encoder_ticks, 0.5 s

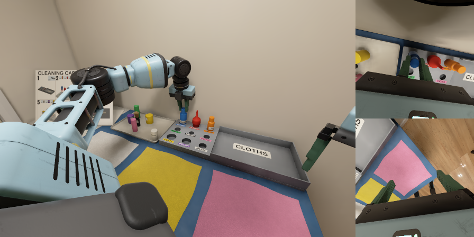R joints 149 7 -92 77 -65 97 -109, 498 19 203, 0 0 -100, 0 -100 0, 110. L joints -26 113 62 77 94 -84 37, 565 559 112, 20 10 -97, 49 -87 1, 23. Torso joints 332. Base. Head 55 30. Camera 190 74 407, 50 71 -50, 82 -57 0
3740,2123,1001,2924,1314,3149,813,110,1754,3337,2752,2919,3118,1096,2466,23,332,0,0,2048,2674,2389

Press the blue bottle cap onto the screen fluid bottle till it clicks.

3739,2120,1001,2920,1314,3150,811,110,1744,3335,2747,2922,3117,1111,2468,0,332,0,0,2048,2674,2388
